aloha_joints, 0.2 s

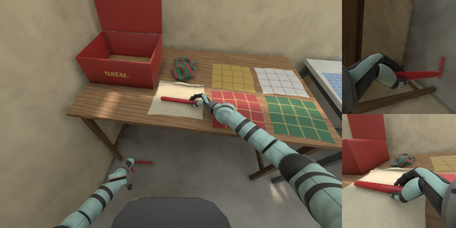R joints 40 33 -40 73 55 -16 61, 629 -106 817, 24 79 -56, 97 -21 12, 17, tips 13 24 104, 18 53 105, 3 54 105. L joints 6 15 -26 60 -36 -20 37, 401 258 512, 23 39 -89, -88 48 -2, 17, tips 12 -23 104, 17 -53 105, 3 -52 105. Torso joints 245. Base. Head 0 46. Camera 136 0 1363, 60 0 -80, 0 -100 0
[0.113, 0.267, -0.451, 1.048, -0.624, -0.357, 0.640, 0.21, 0.012, -0.023, 0.104, 0.017, -0.053, 0.105, 0.003, -0.052, 0.105, 0.697, 0.577, -0.701, 1.269, 0.960, -0.282, 1.062, 0.21, 0.013, 0.024, 0.104, 0.018, 0.053, 0.105, 0.003, 0.054, 0.105, 0.245, 0.000, 0.000, 0.000, 0.001, 0.799]

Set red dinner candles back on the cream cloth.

[0.113, 0.267, -0.451, 1.049, -0.623, -0.358, 0.639, 0.03, 0.014, -0.038, 0.100, 0.016, -0.041, 0.102, 0.003, -0.048, 0.104, 0.697, 0.576, -0.701, 1.268, 0.960, -0.281, 1.062, 0.03, 0.014, 0.036, 0.100, 0.018, 0.044, 0.102, 0.004, 0.048, 0.103, 0.245, 0.000, 0.000, 0.000, 0.000, 0.799]
